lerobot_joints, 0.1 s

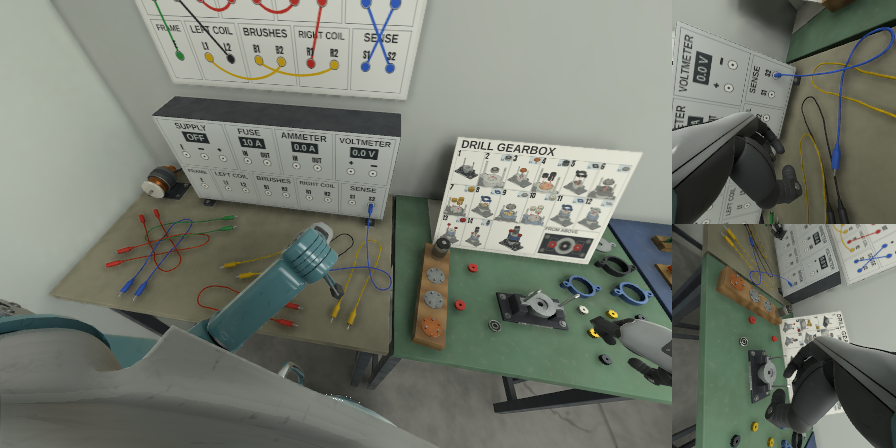R joints -8 30 25 129 52 -83 -51, 376 -371 163, 30 -26 -92, 66 75 0, 11, tips 18 28 106, 17 66 108, 6 43 74. L joints 6 12 -29 122 -26 -93 10, 406 218 97, 3 48 -88, -100 7 0, 11, tips 17 -28 107, 17 -66 108, 6 -43 74. Torso joints 407. Base. Head 21 51. Camera 109 28 618, 59 23 -77, 36 -93 0
{"right_j1.pos": -8.2, "right_j2.pos": 29.7, "right_j3.pos": 24.9, "right_j4.pos": 129.5, "right_j5.pos": 52.4, "right_j6.pos": -82.8, "right_j7.pos": -51.3, "right_grip.pos": 12, "right_thumb_x.pos": 17.9, "right_thumb_y.pos": 28.2, "right_thumb_z.pos": 106.4, "right_index_x.pos": 17.4, "right_index_y.pos": 65.7, "right_index_z.pos": 107.8, "right_middle_x.pos": 6.4, "right_middle_y.pos": 43.0, "right_middle_z.pos": 73.6, "left_j1.pos": 6.5, "left_j2.pos": 12.1, "left_j3.pos": -29.0, "left_j4.pos": 121.9, "left_j5.pos": -26.2, "left_j6.pos": -93.2, "left_j7.pos": 10.3, "left_grip.pos": 12, "left_thumb_x.pos": 17.4, "left_thumb_y.pos": -28.4, "left_thumb_z.pos": 106.6, "left_index_x.pos": 17.4, "left_index_y.pos": -65.6, "left_index_z.pos": 107.7, "left_middle_x.pos": 6.2, "left_middle_y.pos": -43.4, "left_middle_z.pos": 74.0, "t1.pos": 406.6, "forward.pos": 0.0, "left.pos": 0.0, "turn_left.pos": 0.0, "pan.pos": 21.2, "tilt.pos": 50.5}

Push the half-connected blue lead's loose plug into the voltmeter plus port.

{"right_j1.pos": -8.2, "right_j2.pos": 29.7, "right_j3.pos": 25.0, "right_j4.pos": 129.4, "right_j5.pos": 52.4, "right_j6.pos": -82.7, "right_j7.pos": -51.5, "right_grip.pos": 12, "right_thumb_x.pos": 18.4, "right_thumb_y.pos": 28.3, "right_thumb_z.pos": 106.7, "right_index_x.pos": 17.4, "right_index_y.pos": 65.7, "right_index_z.pos": 107.1, "right_middle_x.pos": 6.3, "right_middle_y.pos": 43.3, "right_middle_z.pos": 73.5, "left_j1.pos": 9.8, "left_j2.pos": 5.5, "left_j3.pos": -32.4, "left_j4.pos": 112.1, "left_j5.pos": -37.0, "left_j6.pos": -99.2, "left_j7.pos": 20.7, "left_grip.pos": 12, "left_thumb_x.pos": 17.4, "left_thumb_y.pos": -27.7, "left_thumb_z.pos": 107.1, "left_index_x.pos": 17.6, "left_index_y.pos": -65.8, "left_index_z.pos": 108.1, "left_middle_x.pos": 5.9, "left_middle_y.pos": -43.5, "left_middle_z.pos": 74.5, "t1.pos": 407.2, "forward.pos": -0.1, "left.pos": 0.1, "turn_left.pos": 0.0, "pan.pos": 21.2, "tilt.pos": 50.5}
